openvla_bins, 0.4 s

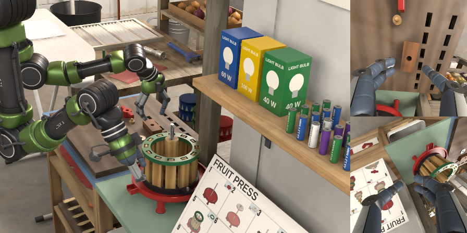R -89 136 1351, 30 58 76, -29 -70 65, 22, tips 0 -20 145, 12 19 147, -12 19 146. L -80 -12 1927, -3 89 46, 87 -20 45, 57, tips 0 38 146, 12 -36 146, -12 -36 147. Base. Camera 1773, 3 -89 -46

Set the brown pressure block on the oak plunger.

128 128 128 128 128 128 44 128 128 128 128 128 128 128 128 128 128 138 133 128 126 128 115 128 128 128 128 128 128 128 128 128 128 128 128
